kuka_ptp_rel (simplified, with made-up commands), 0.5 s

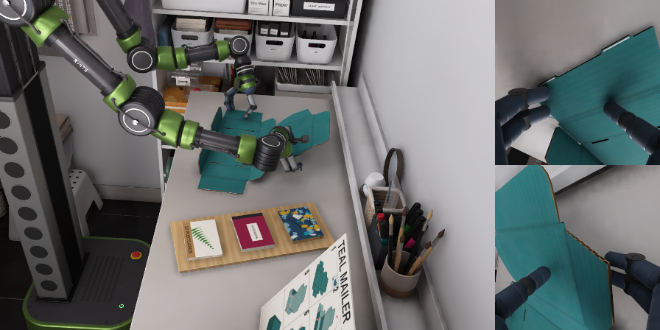R joints 5 37 44 81 -77 56, 759 -93 75, 46 54 -71, 11 -83 -55, 60, tips 0 -39 137, 12 38 139, -12 38 139. L joints 13 18 81 39 -86 130, 568 247 13, -19 -16 -97, 72 -69 -3, 60, tips 0 38 137, 12 -39 138, -12 -38 139. Torso joints 747. Base. Camera 608 -1318 923, 0 81 -59, 100 3 5

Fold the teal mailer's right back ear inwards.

R: PTP_REL {A1 -1.69, A2 -16.49, A3 33.97, A4 -4.15, A5 -2.62, A6 3.41}
R: GRIP(59.9)
L: PTP_REL {A1 -0.03, A2 0.07, A3 -0.13, A4 -0.01, A5 0.05, A6 -0.01}
L: GRIP(62.3)
L: SET_thumb({thumb_x 0.0, thumb_y 1.2, thumb_z 0.8})
L: SET_index({index_x 0.0, index_y 1.4, index_z 0.0})
